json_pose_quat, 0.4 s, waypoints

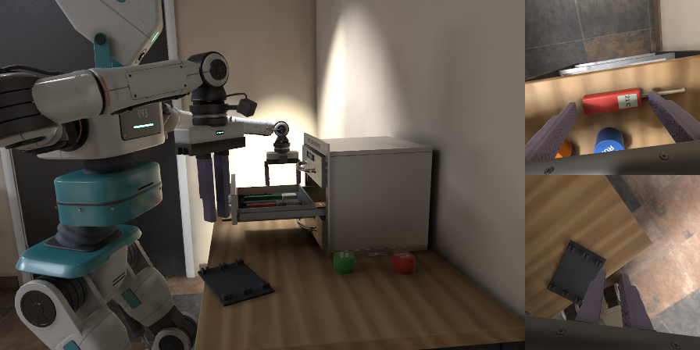R 419 -252 209, 1 0 -100, -51 -86 0, 22. L 413 614 36, 1 -1 -100, 96 27 1, 113. Base. Camera 648 -908 417, -20 96 -20, 98 20 -4
{"right": {"position": [0.419, -0.252, 0.209], "rotation": [0.001, -0.965, 0.262, -0.004], "gripper": 0.022}, "left": {"position": [0.413, 0.614, 0.036], "rotation": [0.005, 0.605, 0.796, 0.000], "gripper": 0.113}, "base": [0.000, 0.000, 0.000]}

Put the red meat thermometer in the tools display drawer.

{"left": {"position": [0.413, 0.615, 0.027], "rotation": [0.006, 0.605, 0.796, 0.002], "gripper": 0.084}}
